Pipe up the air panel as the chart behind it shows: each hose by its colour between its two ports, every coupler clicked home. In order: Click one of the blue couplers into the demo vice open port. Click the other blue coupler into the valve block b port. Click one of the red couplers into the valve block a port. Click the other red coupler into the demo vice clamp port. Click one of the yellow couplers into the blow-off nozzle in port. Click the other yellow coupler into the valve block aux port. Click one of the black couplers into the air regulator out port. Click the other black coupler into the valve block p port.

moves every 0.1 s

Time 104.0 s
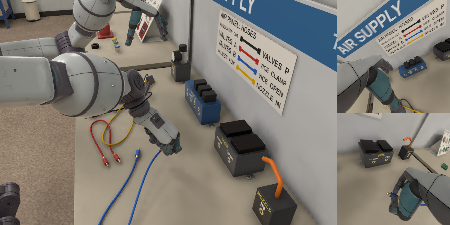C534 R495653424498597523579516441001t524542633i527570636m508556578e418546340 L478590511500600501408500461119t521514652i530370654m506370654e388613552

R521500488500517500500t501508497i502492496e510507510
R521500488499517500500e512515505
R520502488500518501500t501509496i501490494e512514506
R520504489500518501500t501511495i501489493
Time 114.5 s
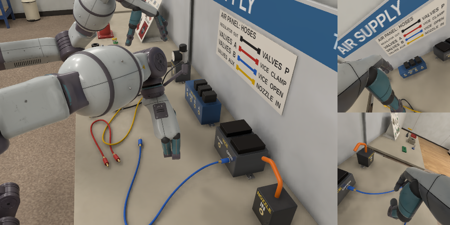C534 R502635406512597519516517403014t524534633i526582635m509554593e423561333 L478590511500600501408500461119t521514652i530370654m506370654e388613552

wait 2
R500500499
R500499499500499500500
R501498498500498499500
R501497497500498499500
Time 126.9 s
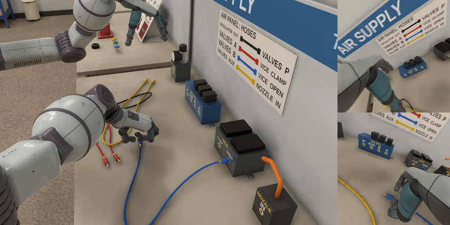C534 R473663446498598517599500511014t524534633i526582635m509554593e424590321 L478590511500600501408500461119t521514652i530370654m506370654e388613552

R500512504
R499509502500500500500
R500506500t500501500i500498500
R500503500t500505500i500495500
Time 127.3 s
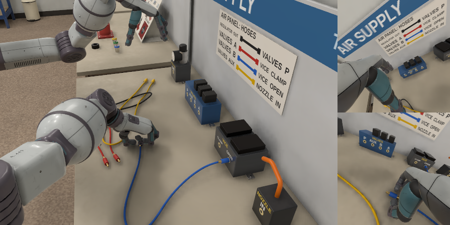C534 R473667447498599517599500511014t524534633i526582635m509554593e425591323 L478590511500600501408500461119t521514652i530370654m506370654e388613552

hold
R500501500i500495500
R500501500i501495500
R500501500t500501500i501495500
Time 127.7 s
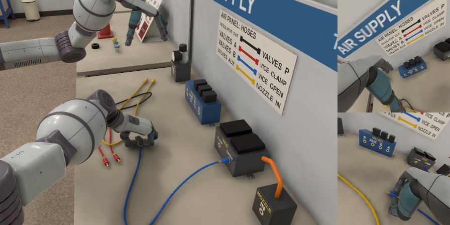C534 R473668447498599517599500511006t524539633i526576636m509554593e425591323 L478590511500600501408500461119t521514652i530370654m506370654e388613552

R500501500t500501500i501495500
R500502500t500503500i500495500
Rt500504500i500495500
Rt500502499i500497498
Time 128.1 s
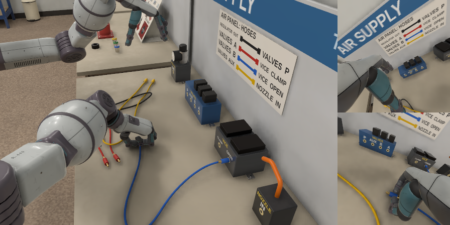C534 R473668448499599517599500511002t524541633i527571636m509554593e425592323 L478590511500600501408500461119t521514652i530370654m506370654e388613552

Rt501508496i502492495m500500497
Rt502513493i503487492m500499496
Rt502515493i503487492m500500496
Rt502515494i502485492m500500496
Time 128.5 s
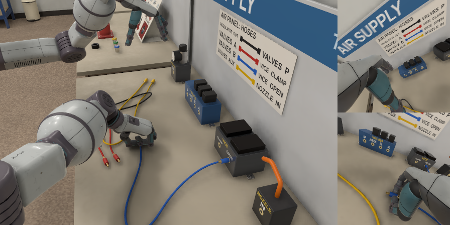C534 R473669448498599517599500511000t524542632i528570635m509554589e425592323 L478590511500600501408500461119t521514652i530370654m506370654e388613552

R500499500m500500496 L498500502
R500497500t502515493m500500496 L494501506e492494513
R500493501500501500500i495488493m500500496 L488501513500499500500e484488526
R501487502500502500500t505516492m500500496 L478501523500497500500e473483540
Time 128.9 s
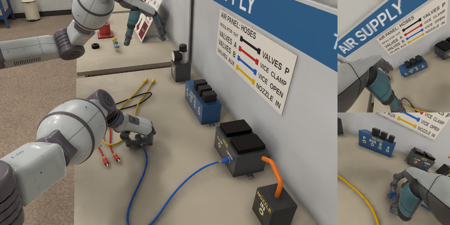C534 R473667447499599517599500511000t522542633i535567634m509554584e425591323 L475590513500600501408500460119t521514652i530370654m506370654e385611557

R501484504500505501500 L470503531500497500500e463480549
R503482508500509501500t506516492m500501497 L465502536499497500500e455478552
R505483511499512501500 L463503539499497500500e450476550
R506484513499515502500 L464503539499496500500e446474547
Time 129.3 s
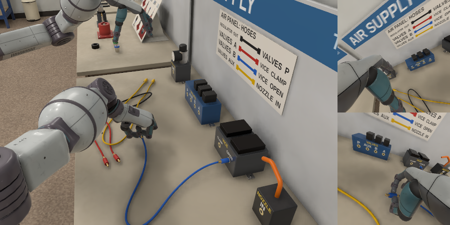C534 R474660450499598517600501498000t522542633i534567635m509555580e428587328 L461592528500600502410501456119t521514652i530370654m506370654e366602579

R507484514500517502500 L464504538499496500500e443473543
R507486514500518502500t506516492i496487492m500501499 L463504538499497501500e444478537
R508488516499518502500 L463503538499497501500e452492529
R509492518499517502500e515487537 L464503538499496500500e457503524
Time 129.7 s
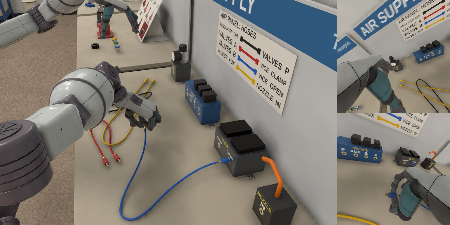C534 R477654456501598518596504472000t523542633i534567635m509556579e434582341 L445593544500600501413501451119t521514652i530370654m506370654e343593594

R510496520500517502500 L465505539499496500500e457508522
R511498521500517502500t507516492 L464504539499496501500e456507520
R510500521500517502500 L463504538500497501500e457508517
R510500521500518502500 L464503537500497501500e454506516
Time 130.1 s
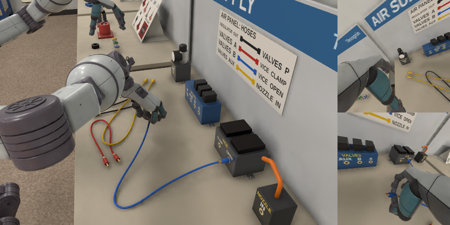C534 R482653465502598518585508449000t524542633i534567635m509556579e440579357 L429595561500600501416501446119t521514652i530370654m506370654e323597603

R510500521500518502500 L464504537500496501500
R511500520500517501500t507517491i497486491 L464503538500496500500
R511500520501517501500 L465503537500496500500
R510501521501517501500i499486492 L467504534499497501500
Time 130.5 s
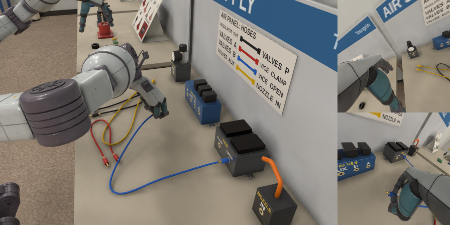C534 R486653474504598519568511428000t527542633i527569636m509556579e443579373 L413597577501600500419501441119t521514652i530370654m506370654e303600608

R510502521501517501500t504517492i503488493 L473503529499497501500
R510504519501517501500 L481502521e474499502
R510506518502517501500 L489501512501499500500
R510507517502517501500t503516492i501486491 L496500504
